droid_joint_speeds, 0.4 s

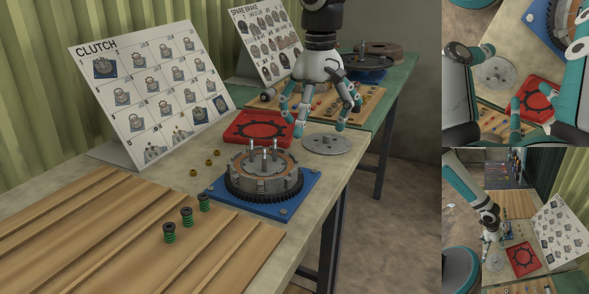R joints 21 35 112 1 33 -3, 517 -174 96, 0 1 -100, 95 -31 0, 92, tips 0 -59 147, 112 -36 130, 30 41 147, -30 42 147, -113 -36 129. Torso joints 733. Camera 331 532 398, 46 -76 -45, -87 -49 -6

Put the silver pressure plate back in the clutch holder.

[0.11, 0.06, -0.04, -0.02, -0.02, -0.28, 0.63, 0.000, 0.031, 0.000, 0.000, 0.000, 0.000, -0.021, -0.030, 0.000, 0.020, -0.029, 0.000, 0.000, 0.000, 0.000, 0.000]
